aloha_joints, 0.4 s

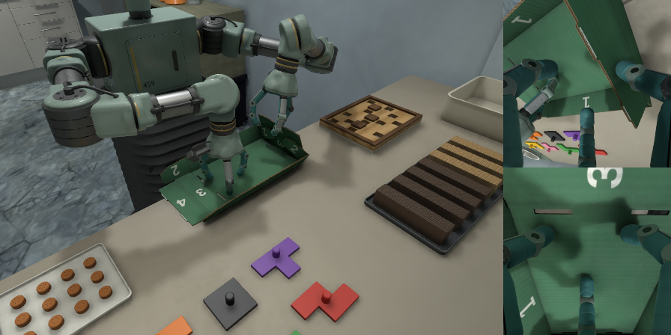R joints 92 14 -93 100 -121 106 76, 454 1 837, -1 0 -100, -91 41 1, 75, tips 0 -46 147, 41 23 146, -39 22 146. L joints 75 46 -53 120 -126 124 125, 421 171 924, 3 -31 -95, -10 95 -31, 68, tips 0 41 146, 36 -21 147, -36 -21 146. Torso joints 249. Base. Camera 1007 -314 1364, -64 46 -61, 59 81 -1
[1.306, 0.809, -0.927, 2.099, -2.193, 2.173, 2.183, 0.48, 0.000, 0.041, 0.146, 0.036, -0.021, 0.147, -0.036, -0.021, 0.146, 1.608, 0.245, -1.618, 1.743, -2.120, 1.843, 1.333, 0.53, 0.000, -0.046, 0.147, 0.041, 0.023, 0.146, -0.039, 0.022, 0.146, 0.249, 0.000, 0.000, 0.000]

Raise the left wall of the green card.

[1.366, 0.690, -1.039, 2.072, -2.281, 2.223, 2.241, 0.47, 0.000, 0.040, 0.146, 0.036, -0.021, 0.146, -0.036, -0.021, 0.146, 1.595, 0.246, -1.627, 1.753, -2.137, 1.833, 1.352, 0.53, 0.000, -0.046, 0.147, 0.042, 0.029, 0.147, -0.036, 0.020, 0.146, 0.249, 0.000, 0.000, 0.000]
